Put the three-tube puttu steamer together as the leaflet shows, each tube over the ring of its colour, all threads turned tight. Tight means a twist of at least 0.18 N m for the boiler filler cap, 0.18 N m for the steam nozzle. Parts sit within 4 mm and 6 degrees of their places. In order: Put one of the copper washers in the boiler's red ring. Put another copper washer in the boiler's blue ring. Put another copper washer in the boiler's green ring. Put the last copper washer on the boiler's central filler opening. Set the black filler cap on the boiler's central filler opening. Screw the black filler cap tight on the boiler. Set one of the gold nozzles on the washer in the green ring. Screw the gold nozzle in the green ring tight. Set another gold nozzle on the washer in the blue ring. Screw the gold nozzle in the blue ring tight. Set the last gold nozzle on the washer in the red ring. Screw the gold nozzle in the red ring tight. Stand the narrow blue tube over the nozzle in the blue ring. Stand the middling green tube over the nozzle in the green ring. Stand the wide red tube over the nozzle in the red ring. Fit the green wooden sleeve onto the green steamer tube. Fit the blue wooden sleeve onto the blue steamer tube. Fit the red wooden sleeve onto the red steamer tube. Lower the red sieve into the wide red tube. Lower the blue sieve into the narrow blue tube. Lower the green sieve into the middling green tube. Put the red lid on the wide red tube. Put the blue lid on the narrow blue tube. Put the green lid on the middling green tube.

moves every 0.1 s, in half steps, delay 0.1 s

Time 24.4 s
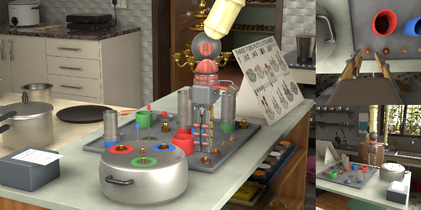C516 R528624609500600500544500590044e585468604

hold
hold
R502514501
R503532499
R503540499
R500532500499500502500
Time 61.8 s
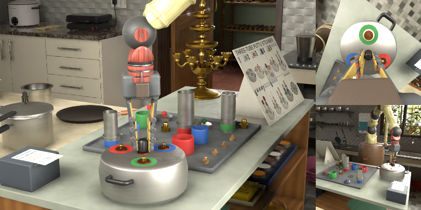C516 R484609568500600500400500499025e569479583

R503496499502612501500
R501496498502610501500
R501496498502610501500
R501496498502612501500
R501496498501612503500
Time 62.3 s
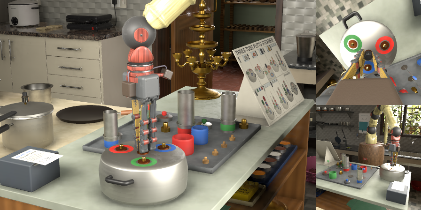C516 R485609568501600500446500584025e569480583

R501496498501610503500
R500496500502610501500
R500496500504610502500
R500496500504610502500
R500496500502610501500
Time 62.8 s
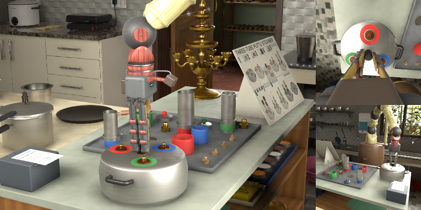C516 R485609568500600499544501590025e569480583

R502496501503612499500
R502496501503612499500
R502496501503610499500
R502496501503610499500
R502496501503610499500
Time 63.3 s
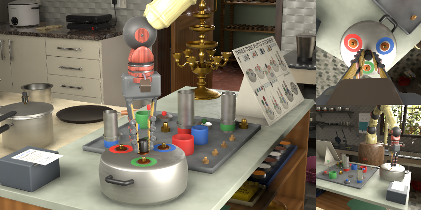C516 R485609568500600499599500510025e570479583

R502496501503610499500
R502496501500610500500
R504496502500606500500
R504496502502588501500
R504496502502564501510
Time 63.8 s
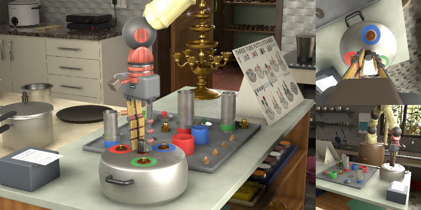C516 R484609568500600500562500421025e569480583

R504496502500534500509
R504496502500512500500
hold
hold
hold
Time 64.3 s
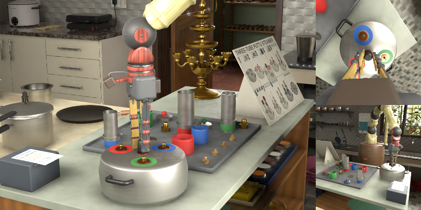C516 R484609568500600500535500406027e570479583

R503496499
hold
hold
hold
R504496502500454500500
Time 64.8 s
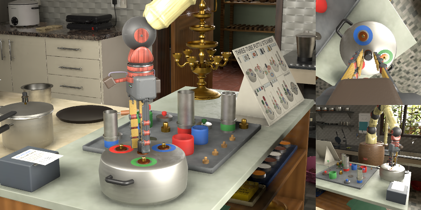C516 R484609568500600500535500406034e569480583

R504496502500410500500
R504496502500392500500
R502496501498390499500
R503496499498390499500
R504496502498390499500
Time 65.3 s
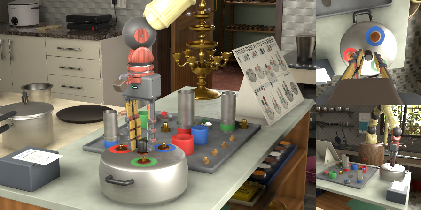C516 R484609568500600500589500454034e569480583

R504496502500390500500
R504496502499390502500
R503496499498390499500
R504496502498390499500
R502496501498390499500
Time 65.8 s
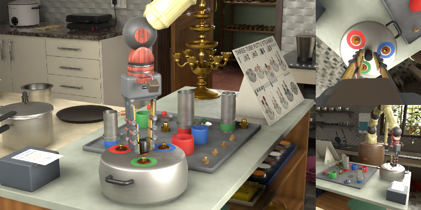C516 R484609568500600500586500551034e569480583

R504496502500390500500
R504496500500392500500
R504496500498392499500
R502496501498390499500
R502496501499390502500
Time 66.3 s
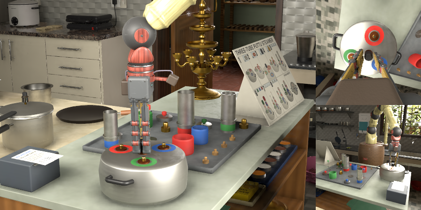C516 R485609568500600500502500600034e569480583

R502496501499390502500
R504496502500390500500
R504496502498390499500
R503496499498390499500
R502496501500390500500
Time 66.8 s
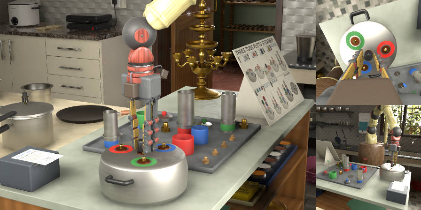C516 R484609568500600500416500554034e569480583

R504496502500390500500
R504496500500390500500
R504496500498390499500
R502496501498390499500
R502496501497390501500
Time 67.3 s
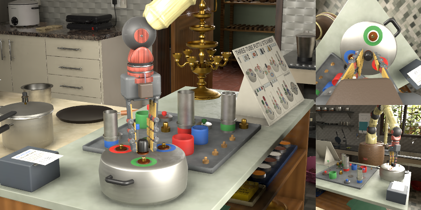C516 R485609568500600500410500456034e569480583

R504496502497390501500
R504496502500394500500
R504494502500414500500
R503496499500438500500
R503496499499466502500
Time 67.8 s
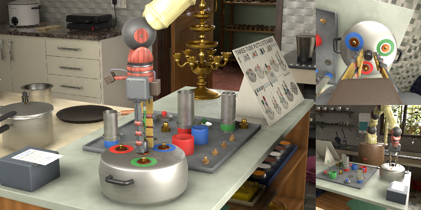C516 R484609568500600500483500401034e569480583

Re483502499
hold
R504496502500500500486
R504496502
hold
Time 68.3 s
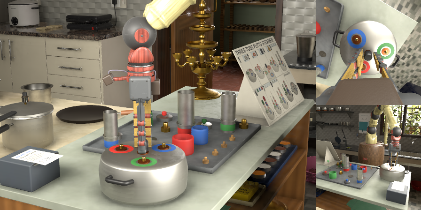C516 R484609568500600500498500400034e569479583

hold
hold
hold
hold
R504496502500500500494
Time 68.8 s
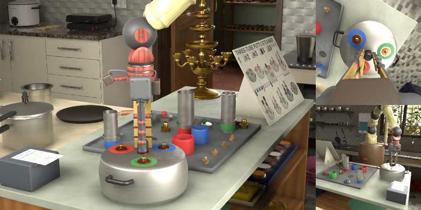C516 R484609568500600500498500400026e569479583

hold
hold
R504496502500546500500
R504496502500592500500
R504496502500610500500
R504496502500608500500
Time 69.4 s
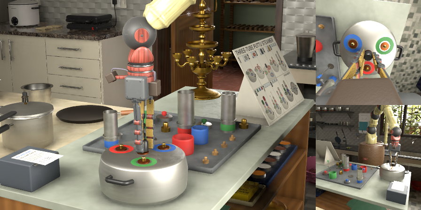C516 R484609568500600500457500410025e569479583

R504496500503608499500
R504496500503610499500
R504496500500610500500
R504496500500610500500
R504496500501610498500
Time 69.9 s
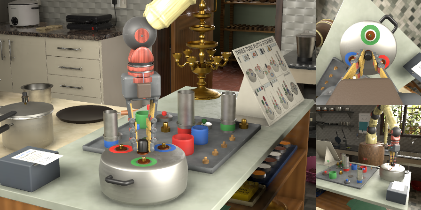C516 R484609568500600500401499489025e569479583

R503496499501610498500
R503496499502610501500
R503496499502610501500
R503496499500610500500
R503496499500610500500
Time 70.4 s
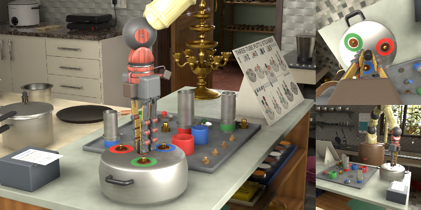C516 R485609568500600500438500579025e569479583

R503496499500610500500
R503496499500610500500
R501496498502610501500
R501496498502610501500
R501496498502610501500
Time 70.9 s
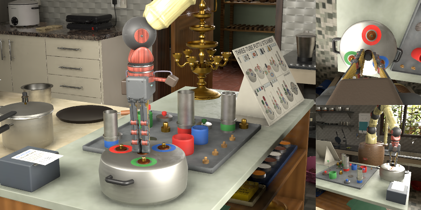C516 R485609568500600500534500594025e569479583

R500496500502610501500
R500496500502610501500
R500496500502610501500
R502496501502610501500
R502496501502610501500
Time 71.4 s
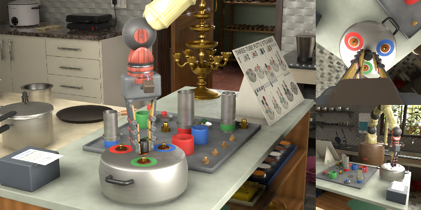C516 R485609568500600500598500520025e569480583

R502496501502610501500
R502496501502610501500
R502496501502610501500
R502496501502606501500
R502496501502588501500
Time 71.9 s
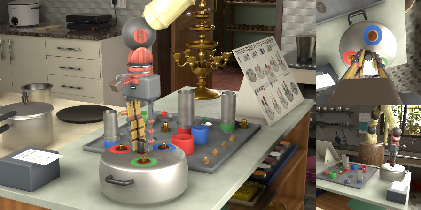C516 R484609568501600499569499428025e569480583

R502496501502564501510
R504496502502534501509
hold
hold
R502496501502500501500
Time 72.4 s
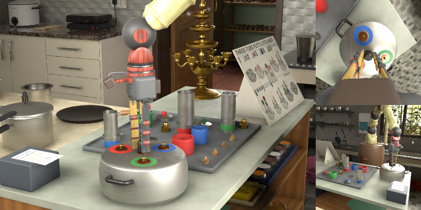C516 R484609568500600499536499407033e569480583

hold
hold
R504496500
hold
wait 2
R504496502500454500500
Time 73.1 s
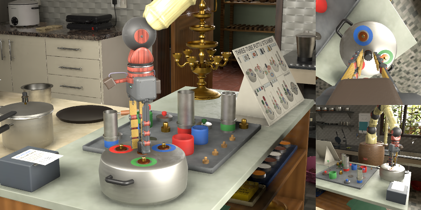C516 R484609568500600500536500407035e569479583

R504496502498410499500
R502496501498392499500
R502496501498390499500
R504496500499390502500
R504496500499390502500
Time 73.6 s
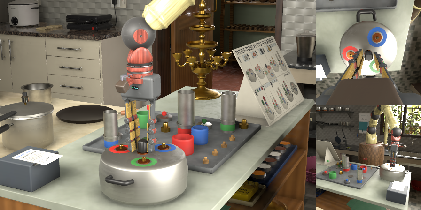C516 R484609568500600500593500463034e569480583

R504494502498390499500
R502496501498390499500
R502498501498390499500
R504496502500390500500
R504496502500390500500
